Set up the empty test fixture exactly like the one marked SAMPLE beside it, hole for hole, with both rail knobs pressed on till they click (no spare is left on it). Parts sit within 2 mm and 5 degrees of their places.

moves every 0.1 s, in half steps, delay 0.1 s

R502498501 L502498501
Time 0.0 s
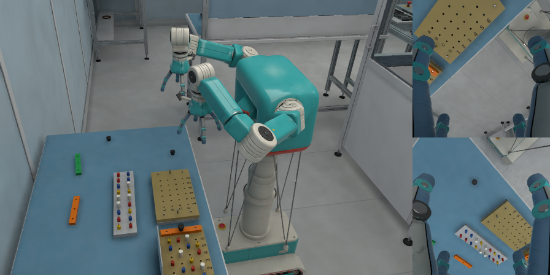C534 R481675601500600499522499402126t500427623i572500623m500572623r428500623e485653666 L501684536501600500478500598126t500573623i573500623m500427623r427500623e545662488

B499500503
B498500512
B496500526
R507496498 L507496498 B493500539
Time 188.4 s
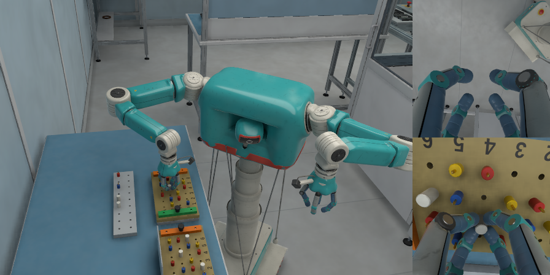C534 R474745531501600500453500412013t500487623i513500624m500513623r487500624e421682580 L590699459500600500411500545032t500522623i522500623m500477624r477500623e655665484

R496460499m500504500
R465460492i504500500r497500500
R432468483t500499500
R407480475t500499500
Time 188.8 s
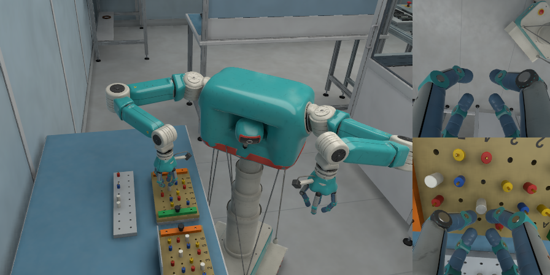C534 R471739530501600500453500412020t500484623i516500624m500517623r484500623e421679582 L590699459500600500411500545032t500522623i522500623m500477624r477500623e655665484

R396490472
R395496470i500500499
R395498470
R396500472
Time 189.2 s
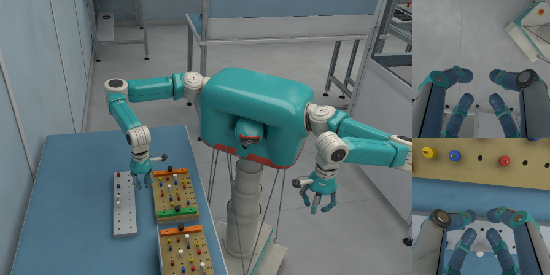C534 R449737524501600500453500412021t500483623i518500624m500517623r483500623e418677589 L590699459500600500411500545032t500522623i522500623m500477624r477500623e655665484

R404500475
R430506481
R455510489
R478506495
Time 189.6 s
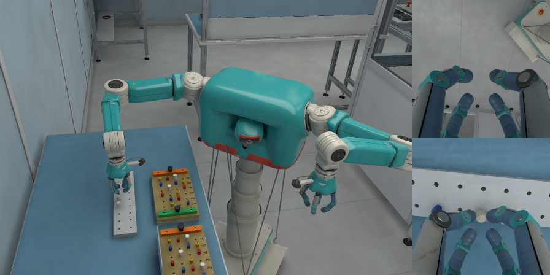C534 R428739518501600500453500412021t500483623i518500623m500517623r483500623e418678590 L590699459500600500411500545032t500522623i522500623m500477624r477500623e655665484

hold
R500498500499500502500
hold
R502500501e500492500
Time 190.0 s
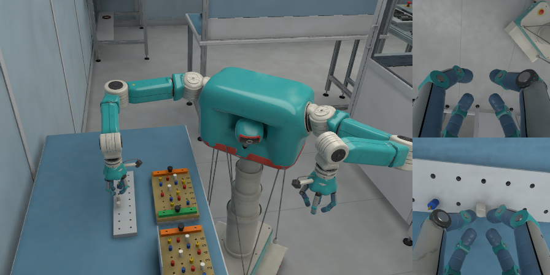C534 R426740517500600500453500412021t500483623i518500623m500517623r483500623e418679589 L590699459500600500411500545032t500522623i522500623m500477624r477500623e655665484

R502512501
R502524501
R502530501
R500526503
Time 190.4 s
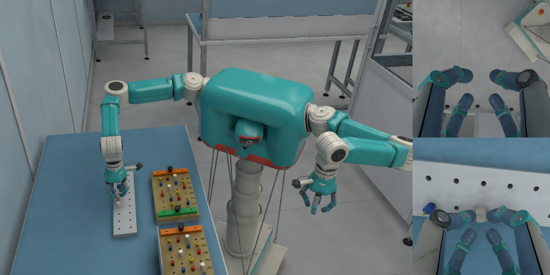C534 R427744517500600499453500412021t500483623i518500623m500517623r483500623e418679589 L590699459500600500411500545032t500522623i522500623m500477624r477500623e655665484

R500518503
R502510501
hold
hold
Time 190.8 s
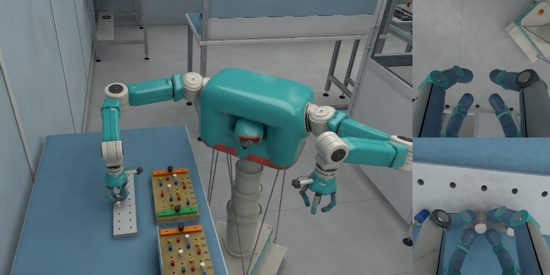C534 R427748517500600499453500412021t500483623i518500623m500517623r483500623e418682589 L590699459500600500411500545032t500522623i522500623m500477624r477500623e655665484

Rt500504500i497500500m500496500r505500500
Ri496500500m500495500
Rt500504500i496500500m500495500r506500499
Rt500504500i496500500m500495500r506500499
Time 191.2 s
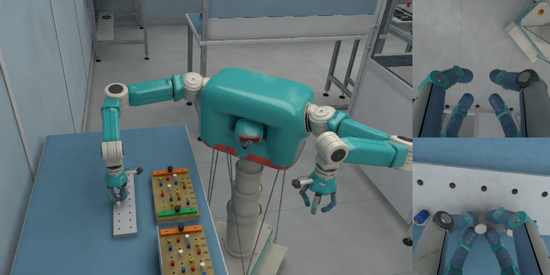C534 R427748517500600499453500412016t500485623i516500623m500515623r485500624e418682589 L590699459500600500411500545032t500522623i522500623m500477624r477500623e655665484

Rt500504500i496500500m500495500r506500500
Rt500499500i495500500m500499500r500500499
Rt500503498i496500498m500495497r504500497
Ri496500497m500494496r506500496
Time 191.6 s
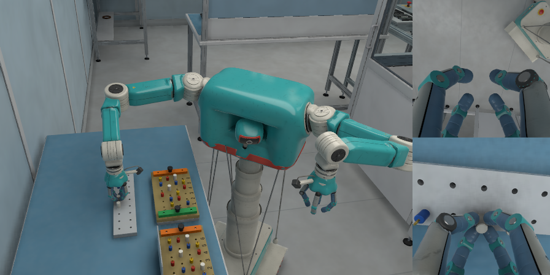C534 R427748517500600499453500412012t500487624i513500624m500512624r488500624e418682589 L590699459500600500411500545032t500522623i522500623m500477624r477500623e655665484

Rt500504498
Rm500495498
Rr505500498
hold
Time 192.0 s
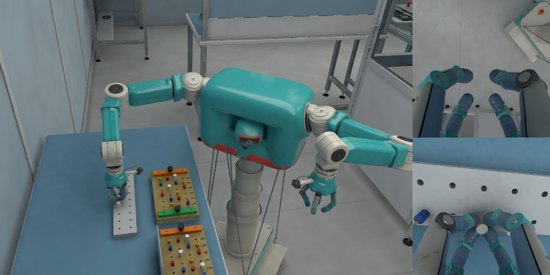C534 R427748517500600499453500412010t500488623i513500623m500512623r489500623e418682589 L590699459500600500411500545032t500522623i522500623m500477624r477500623e655665484

hold
R500478500
R502456501
R517432501
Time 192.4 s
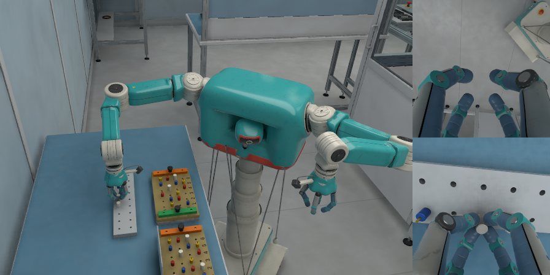C534 R427746517500600499453500412010t500488623i513500623m500512623r489500623e418681589 L590699459500600500411500545032t500522623i522500623m500477624r477500623e655665484

R537424502
R567440503
R594464505
R610484505e510490472
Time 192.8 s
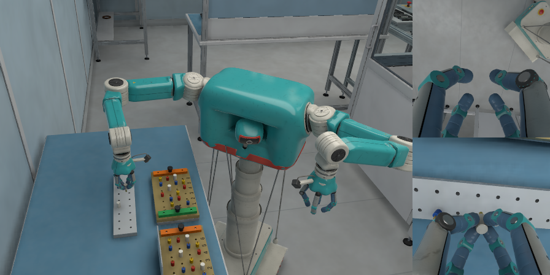C534 R434734517500600499453499412010t500488623i513500623m500512623r489500623e418676588 L590699459500600500411500545032t500522623i522500623m500477624r477500623e655665484

R613492505
R613496505
R613496505
R613496505
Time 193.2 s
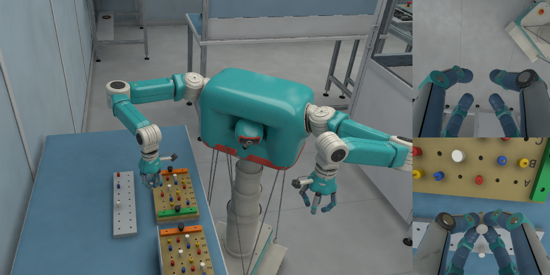C534 R461732518500600499453499412010t500488623i513500623m500512623r489500623e421675581 L590699459500600500411500545032t500522623i522500623m500477624r477500623e655665484

R611498503
R606506504
R594518505e540510445
R564526504
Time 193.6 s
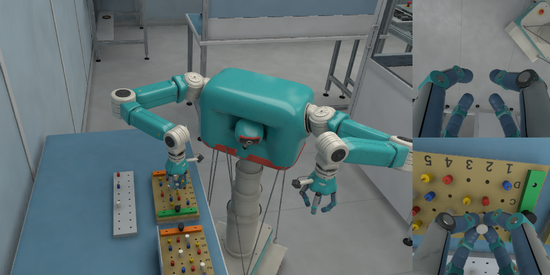C534 R482733519500600500453500412010t500488623i513500623m500512623r489500623e429677568 L590699459500600500411500545032t500522623i522500623m500477624r477500623e655665484

R534530502
R513522503
hold
hold
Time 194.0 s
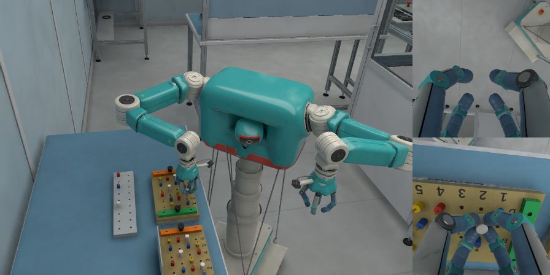C534 R491739519500600500453500412010t500488623i513500623m500512623r489500623e433680562 L590699459500600500411500545032t500522623i522500623m500477624r477500623e655665484

hold
R499502502498500499500
R499508502
R500512500
R502512501
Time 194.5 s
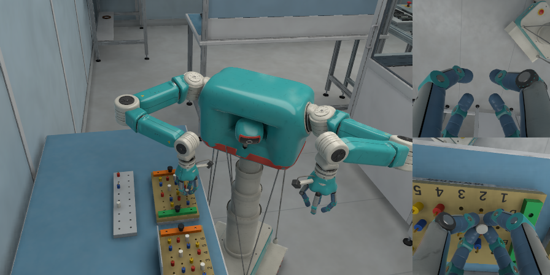C534 R491740519501600499453500412010t500488623i513500623m500512623r489500623e433681563 L590699459500600500411500545032t500522623i522500623m500477624r477500623e655665484

R502510501
R502510501
R502510501
R500508503
